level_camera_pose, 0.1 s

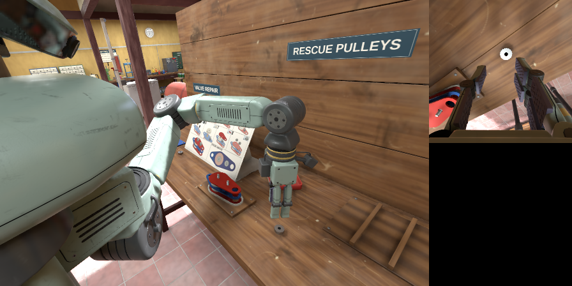R 134 373 390, -1 100 1, 2 1 -100, 46. Base. Camera 467, -4 42 91, 100 8 0
R533593347499600501502501400046 B500500500

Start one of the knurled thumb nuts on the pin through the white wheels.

R536600345500600501515501401046
